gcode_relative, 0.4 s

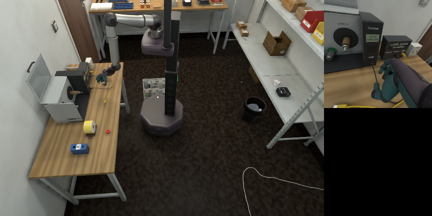R 487 333 917, 19 42 -89, 92 -39 1, 16, tips 17 25 106, 17 69 107, 6 44 74, -10 40 66, -22 39 60. Base. Camera -203 1486 2115, 8 -63 -77, -99 -14 0

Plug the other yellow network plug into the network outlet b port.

G91 G1 X-40.3 Y58.5 Z-49.1 A0.4 B0.2 C15.5 S16.3
